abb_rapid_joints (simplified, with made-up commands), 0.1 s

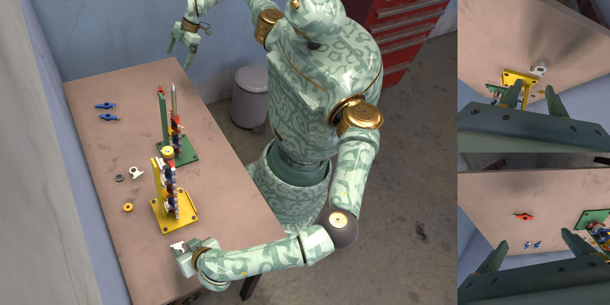R joints 109 106 -89 138 107 -82 45, 403 -402 178, 43 9 -90, -21 98 0, 107. L joints 98 49 -100 65 154 -71 -62, 637 275 79, 11 -64 -76, 99 16 1, 48. Torso joints 194. Base. Camera 759 621 1018, -32 -51 -80, -90 44 8
T_ROB_R: MoveAbsJ [108.7,106.4,-89.2,138.4,106.6,-81.6,44.6], v10, fine, tool0;
T_ROB_R: g_MoveTo 107.4;
T_ROB_L: MoveAbsJ [98.0,48.9,-100.2,65.1,154.1,-71.2,-62.1], v10, fine, tool0;
T_ROB_L: g_MoveTo 48.1;
Set_torso [193.8];
Set_base [0.0,0.0,0.0];

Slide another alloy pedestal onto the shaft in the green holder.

T_ROB_R: MoveAbsJ [110.7,106.3,-90.9,138.4,106.6,-82.5,45.2], v80, fine, tool0;
T_ROB_L: MoveAbsJ [93.0,40.7,-92.6,50.7,156.6,-82.3,-66.1], v600, fine, tool0;
Set_base [0.1,-0.1,0.0];
